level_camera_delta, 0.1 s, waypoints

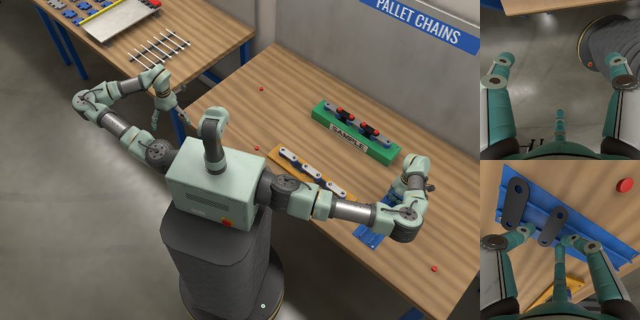R 566 1417 759, 1 100 0, -69 0 -73, 31, tips 0 -51 147, 8 5 146, -9 5 147. L -344 1284 1095, 0 100 0, 94 0 -35, 142, tips 0 82 147, 71 -41 147, -71 -41 147. Base. Camera 2294, -3 83 56, 100 4 0

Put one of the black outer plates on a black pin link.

R499502500501501501501t500500500i500501500m500500500 L499500500500500500500 B500500500
